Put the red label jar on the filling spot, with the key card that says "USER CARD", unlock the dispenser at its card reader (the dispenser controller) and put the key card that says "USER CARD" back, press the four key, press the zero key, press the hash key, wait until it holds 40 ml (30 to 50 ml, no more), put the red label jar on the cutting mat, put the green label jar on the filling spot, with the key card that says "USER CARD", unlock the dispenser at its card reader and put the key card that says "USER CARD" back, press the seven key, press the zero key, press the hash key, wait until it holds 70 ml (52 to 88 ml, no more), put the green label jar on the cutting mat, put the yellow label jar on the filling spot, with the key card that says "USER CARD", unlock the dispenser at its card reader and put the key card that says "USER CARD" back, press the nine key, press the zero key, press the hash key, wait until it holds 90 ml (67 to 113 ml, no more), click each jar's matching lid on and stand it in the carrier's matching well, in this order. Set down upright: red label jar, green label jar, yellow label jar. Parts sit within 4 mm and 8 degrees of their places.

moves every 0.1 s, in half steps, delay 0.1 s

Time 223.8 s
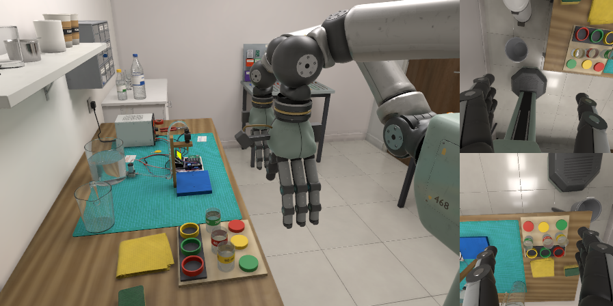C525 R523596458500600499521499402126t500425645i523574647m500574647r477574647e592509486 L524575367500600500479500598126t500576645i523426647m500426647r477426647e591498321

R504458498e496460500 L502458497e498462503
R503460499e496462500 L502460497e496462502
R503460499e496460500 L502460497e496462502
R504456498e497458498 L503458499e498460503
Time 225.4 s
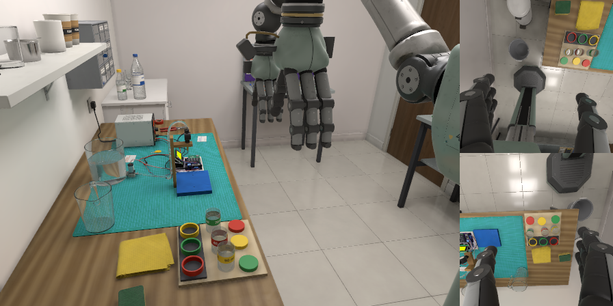C525 R523564458500600499521499402126t500425645i523574647m500574647r477574647e592476487 L524543367500600500479500598126t500576645i523426647m500426647r477426647e590465320

hold
hold
L505498499
L505498499
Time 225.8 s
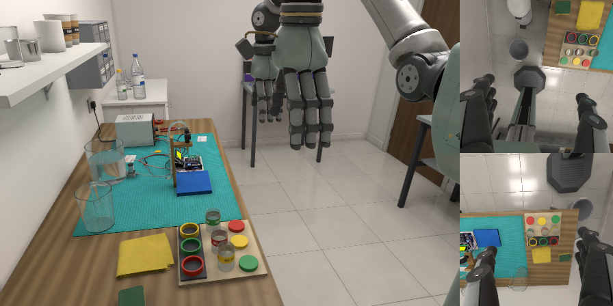C525 R523564458500600499521499402126t500425645i523574647m500574647r477574647e592476487 L524543367500600499479501598126t500576645i523426647m500426647r477426647e590465320

B500498500
B500495500
B500490500
B501486499
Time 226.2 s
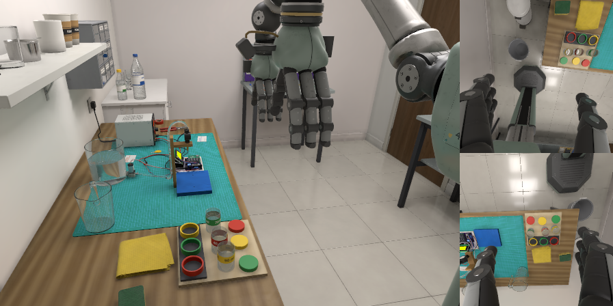C525 R523564459500600499521499402126t500425645i523574647m500574647r477574647e592476487 L524543368500600500479500598126t500576645i523426647m500426647r477426647e590465321

B501481499
R502498501 B501477499
B501473499
B501470499
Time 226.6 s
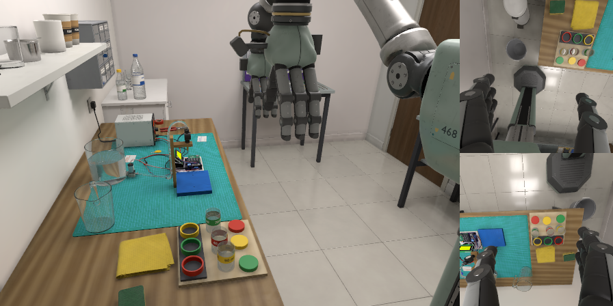C525 R521564468500600499520499402126t500425645i523574647m500574647r477574647e590476495 L522543377500600500479501598126t500576645i523426647m500426647r477426647e588465329

B501466499
B501462499
B502458499
B502455498
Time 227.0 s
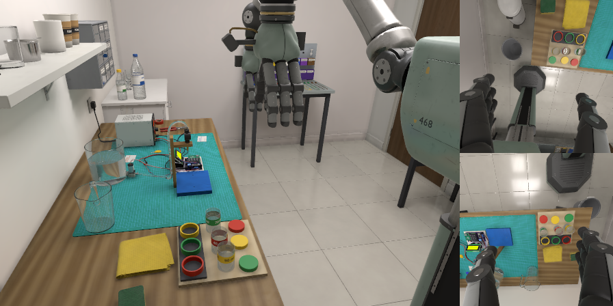C525 R518564483500600499520499402126t500425645i523574647m500574647r477574647e587476509 L518543392500600500479500598126t500576645i523426647m500426647r477426647e584465343

B502452498
B502448498
B502446498
B502444498
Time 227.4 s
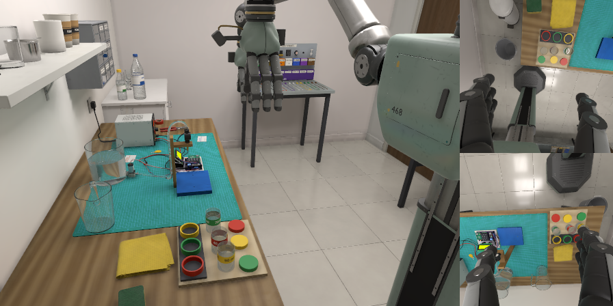C525 R513564504500600499519499402126t500425645i523574647m500574647r477574647e583476529 L513543414500600499480501598126t500576645i523426647m500426647r477426647e579465363

B502443498
B502441498
B502439498
B502437498
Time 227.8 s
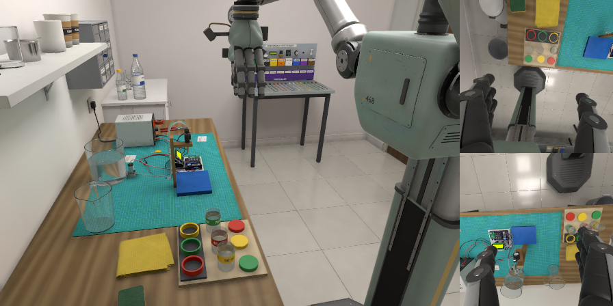C525 R507564533500600499519499402126t500425645i523574647m500574647r477574647e576476561 L507543442500600500480500598126t500576645i523426647m500426647r477426647e572465394

B502436498
B502436498
B502436498
B503436497
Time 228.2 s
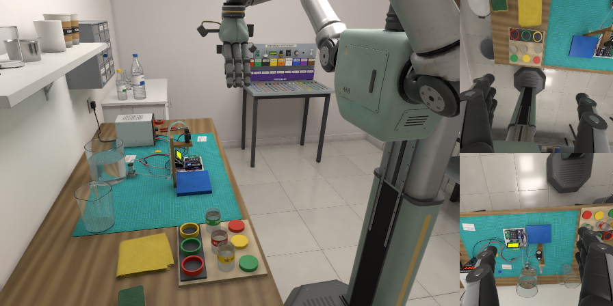C525 R502564558500600499518499402126t500425645i523574647m500574647r477574647e572476581 L501543467500600499481501598126t500576645i523426647m500426647r477426647e567465415

B503436497
B502437498
B502437498
B502439498
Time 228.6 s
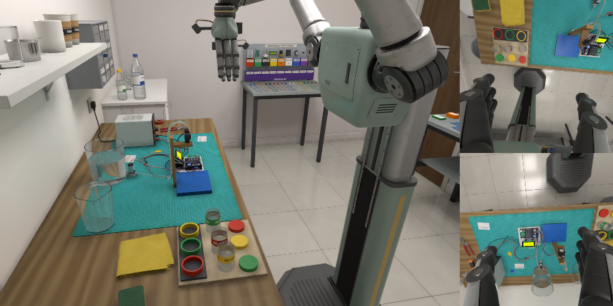C525 R497564585500600499518499402126t500425645i523574647m500574647r477574647e567476609 L495543494500600500482501598126t500576645i523426647m500426647r477426647e560465442

B502439498
B502441498
B502444498
B502447498
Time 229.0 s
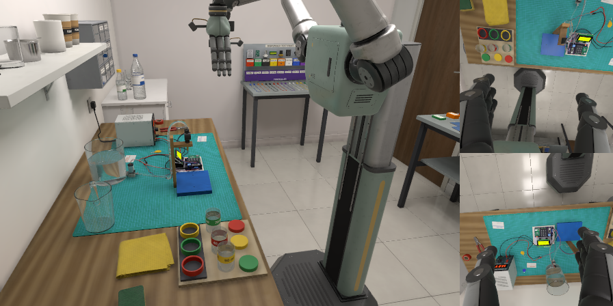C525 R492564612500600499517499401126t500425645i523574647m500574647r477574647e562476635 L490543521500600499482501598126t500576645i523426647m500426647r477426647e555465468

B502448498
B502451498
B502454499
B501458499
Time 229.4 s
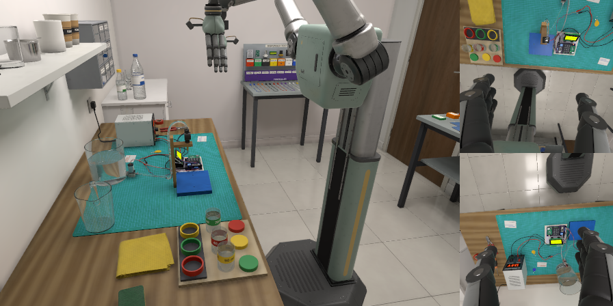C525 R488564636500600499516499401126t500425645i523574647m500574647r477574647e557476661 L485543545500600499483501599126t500576645i523426647m500426647r477426647e549465495

B501461498
B501465498
B502469499
B501472500
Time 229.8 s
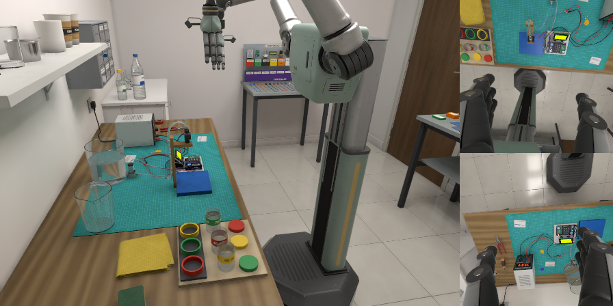C525 R485564652500600499516499401126t500425645i523574647m500574647r477574647e555476677 L482543561500600499483501599126t500576645i523426647m500426647r477426647e545465510

B501476499
B501481499
B501485499
B500489500
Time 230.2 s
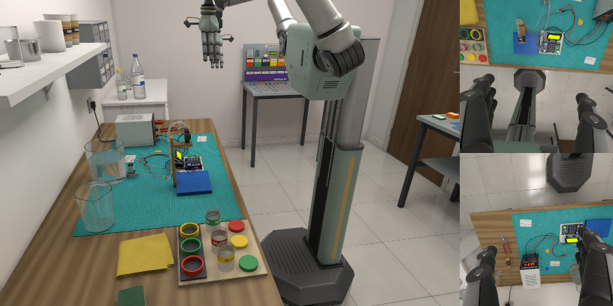C525 R483564660500600499516499401126t500425645i523574647m500574647r477574647e554476684 L480543569500600499483501599126t500576645i523426647m500426647r477426647e544465518

B500494500
hold
hold
hold
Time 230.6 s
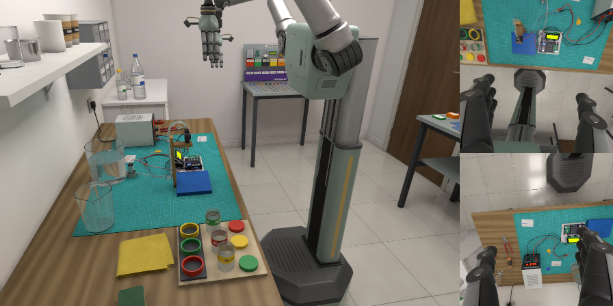C525 R483564662500600499516499401126t500425645i523574647m500574647r477574647e553476687 L480543571500600499484501599126t500576645i523426647m500426647r477426647e543465521

hold
hold
hold
hold
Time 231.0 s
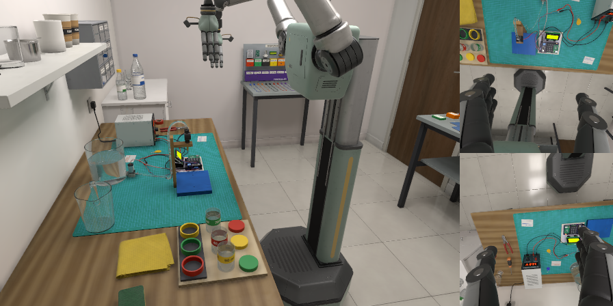C525 R483564662500600499516499401126t500425645i523574647m500574647r477574647e553476687 L480543571500600499484501599126t500576645i523426647m500426647r477426647e543465521

hold
hold
Ri500501500r500501500
Ri500507497r500507497
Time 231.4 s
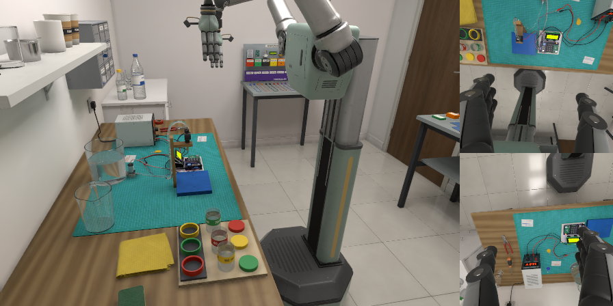C525 R483564662500600499516499401126t500425645i523574647m500574647r477574647e553476687 L480543571500600499484501599126t500576645i523426647m500426647r477426647e543465521

Ri500516492r500516492
Ri500518490r500518490
Ri500520487r500520487
Ri500514490r500514490
